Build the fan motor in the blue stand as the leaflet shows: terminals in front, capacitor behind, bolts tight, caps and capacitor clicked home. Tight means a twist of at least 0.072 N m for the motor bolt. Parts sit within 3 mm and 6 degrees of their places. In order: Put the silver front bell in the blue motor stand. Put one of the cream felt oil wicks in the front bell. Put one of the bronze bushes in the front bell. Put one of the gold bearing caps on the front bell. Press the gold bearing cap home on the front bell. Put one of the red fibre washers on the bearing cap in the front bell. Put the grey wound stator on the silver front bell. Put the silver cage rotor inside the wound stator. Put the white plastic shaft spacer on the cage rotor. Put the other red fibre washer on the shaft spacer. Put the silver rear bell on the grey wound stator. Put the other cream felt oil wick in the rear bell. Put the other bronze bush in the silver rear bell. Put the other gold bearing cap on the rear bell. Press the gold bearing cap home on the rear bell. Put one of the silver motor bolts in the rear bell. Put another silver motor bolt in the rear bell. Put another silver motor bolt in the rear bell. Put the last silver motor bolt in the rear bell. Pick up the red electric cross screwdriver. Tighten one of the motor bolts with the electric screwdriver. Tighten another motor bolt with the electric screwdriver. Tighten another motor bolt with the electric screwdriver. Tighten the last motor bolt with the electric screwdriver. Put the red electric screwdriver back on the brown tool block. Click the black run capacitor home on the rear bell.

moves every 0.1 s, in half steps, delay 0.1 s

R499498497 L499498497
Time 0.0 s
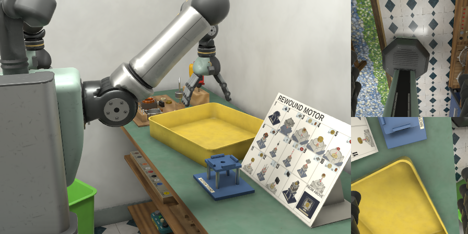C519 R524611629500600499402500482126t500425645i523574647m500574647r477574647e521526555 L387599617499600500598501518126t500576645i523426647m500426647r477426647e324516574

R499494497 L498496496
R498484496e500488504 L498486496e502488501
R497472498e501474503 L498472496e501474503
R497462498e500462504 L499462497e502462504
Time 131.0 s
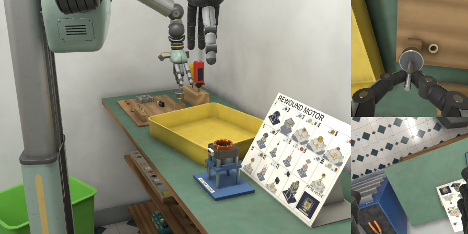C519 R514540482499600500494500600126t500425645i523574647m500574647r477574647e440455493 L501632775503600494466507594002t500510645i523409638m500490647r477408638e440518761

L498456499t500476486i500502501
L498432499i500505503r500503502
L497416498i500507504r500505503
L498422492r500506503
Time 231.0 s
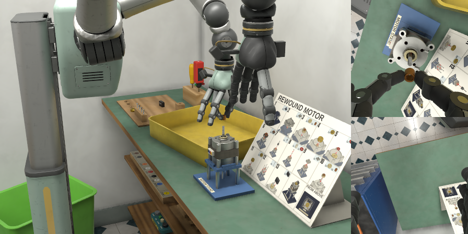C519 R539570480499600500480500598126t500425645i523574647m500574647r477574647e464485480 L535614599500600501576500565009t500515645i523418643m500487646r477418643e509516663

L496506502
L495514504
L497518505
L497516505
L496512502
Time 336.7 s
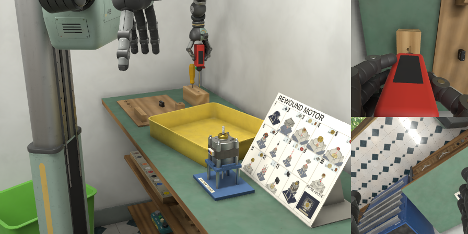C519 R479540474499600500521500598126t500425645i523574647m500574647r477574647e411455504 L528612814500600500403500474035t500526644i523475646m500473646r477476646e478517764

L523468393500516500500
L527472383500518500500
L530476378500522500500
L532478375500524500500
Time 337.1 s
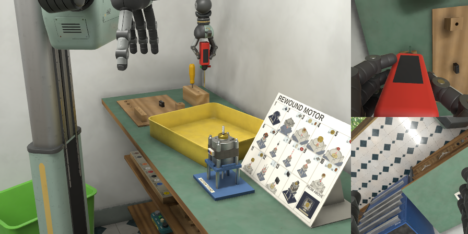C519 R478540474499600500521500598126t500425645i523574647m500574647r477574647e411455504 L534607790500600501401500488035t500526644i523475646m500473646r477476646e467516767

L528480377497524501500
L526482381497526501500
L527482379498528499500
L525482378500528500500
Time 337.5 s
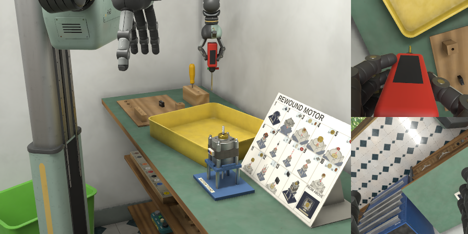C519 R479540474499600500521500598126t500425645i523574647m500574647r477574647e411455504 L540603764500600500400500508035t500526644i523475646m500473646r477476646e470515767

L524482377499528502500
L524482377499528502500
L521484378498528499500
Re503500499 L516484377498530499500e558490476
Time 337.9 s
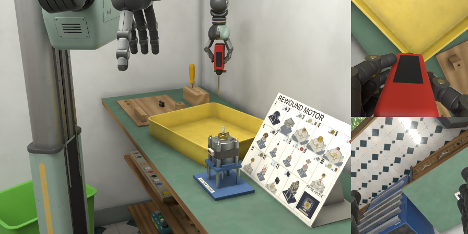C519 R479540473499600500521500598126t500425645i523574647m500574647r477574647e411455504 L546600737500600501404500529035t500526644i523475646m500473646r477476646e480514764

L512484377498532499500e563486472
L510480376500532500500e571484465
L505484378499530502500e574474458
L504484375498530499500e574456449
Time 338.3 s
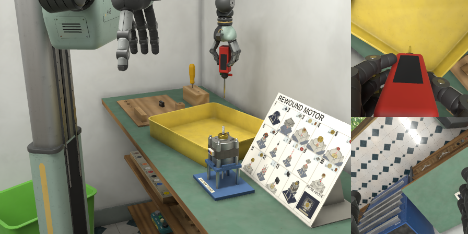C519 R479540473499600500521500598126t500425645i523574647m500574647r477574647e411455504 L548598710500600500414500550035t500526644i523475646m500473646r477476646e495511756

L502484374498530499500e580444436
L498484378500530500500e577448429
L494484376500530500500e574450421
L489488377500530500500e570460413
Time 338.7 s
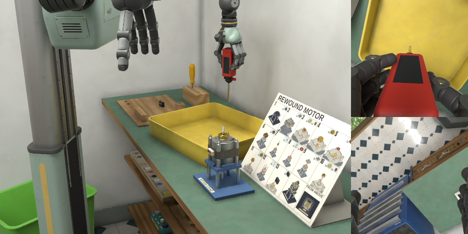C519 R479540473499600501521500598126t500425645i523574647m500574647r477574647e411455504 L548595683500600501427500569035t500526644i523475646m500473646r477476646e511499741

L486484374498528499500t500463481m500525492r500523492e564470410
L482486376497526501500e558480409
L483486379497526501500e553484401
L481488378500526500500e550486395
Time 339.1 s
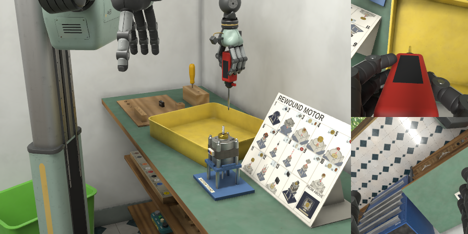C519 R479540473499600500521500598126t500425645i523574647m500574647r477574647e410455504 L546593659500600500441500581035t500526644i523475646m500473647r477476646e521495726

L481488378500524500500e543490388
L481486378498522499500e533492389
L482486380497520501500e524494391
L482486392497516501500e515494395
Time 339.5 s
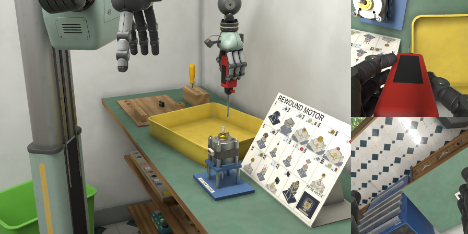C519 R479540473499600501521500598126t500425645i523574647m500574647r477574647e410455504 L542591629500600501457499590035t500526644i523475646m500473647r477476646e532492697

L484488405498512499500
L487490427498510499500
L491492448
L494494471500504500500
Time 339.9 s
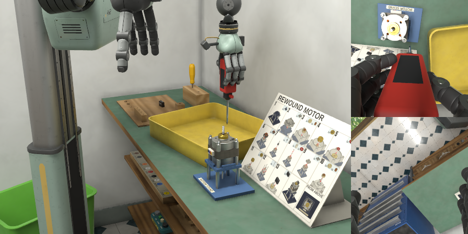C519 R478540473499600501521500598126t500425645i523574647m500574647r477574647e410455504 L539589612500600500464500593035t500526644i523475646m500473647r477476646e533491681

L495496488
hold
L499496502498500499500
L498496503
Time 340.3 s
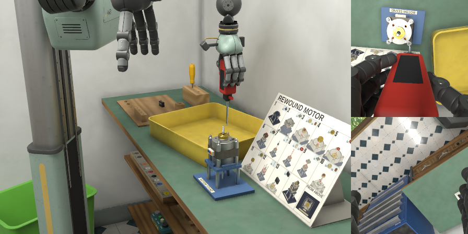C519 R479540473499600501521500598126t500425645i523574647m500574647r477574647e410455504 L539589610500600500465500594035t500526644i523475646m500473647r477476646e533491678

hold
L498500503
L499508502498500499500
L498514503496500500500
